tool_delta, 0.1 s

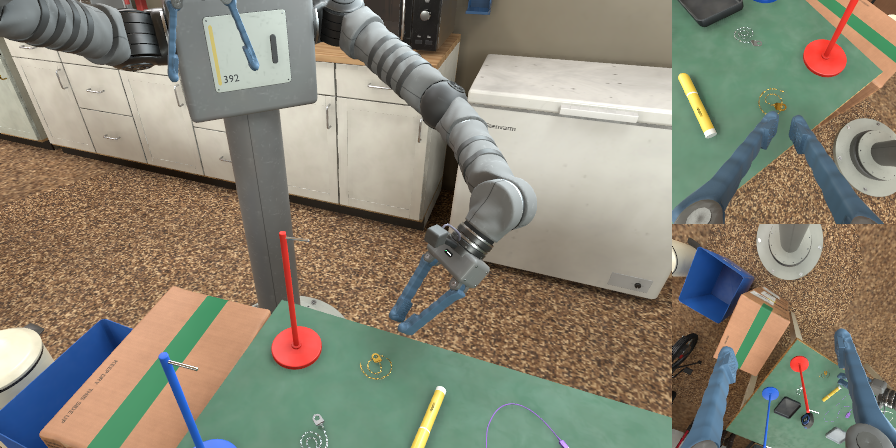R -221 231 792, 0 100 0, 93 0 36, 124. L 98 579 515, -61 75 -27, -37 3 93, 15. Camera 646, -2 59 81, 100 3 0

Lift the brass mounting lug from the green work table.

L501500504500500500500
